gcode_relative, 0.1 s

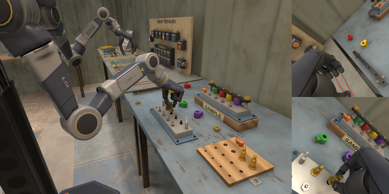R 516 -74 73, 0 0 -100, 100 7 0, 1, tips 15 35 124, 16 56 126, 7 45 63, -10 42 56, -22 41 51. L 439 347 251, 0 0 -100, -98 18 0, 39, tips 15 -20 124, 21 -75 125, 4 -74 125, -12 -75 122, -27 -77 109. Base. Camera 204 -688 425, 28 87 -41, 94 -33 -5

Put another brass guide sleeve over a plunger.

T1 G91 G1 X0.0 Y0.0 Z0.0 A0.0 B0.0 C0.0 S0.6
